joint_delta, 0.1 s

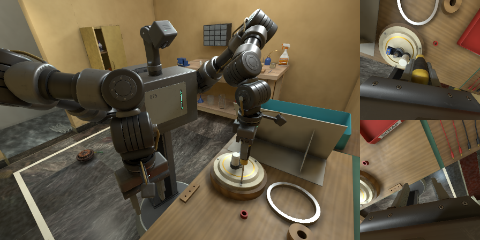R joints 133 34 -122 110 -72 30 -19, 490 -271 248, 0 0 -100, 0 -100 0, 56. L joints 132 6 -125 99 -54 37 29, 508 77 237, 0 0 -100, 45 -89 0, 29. Torso joints 690. Base. Camera 787 -345 634, -75 46 -48, 56 83 -7

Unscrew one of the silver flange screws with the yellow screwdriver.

R500501500501500499501500 L526485453508562512192471 B500500500
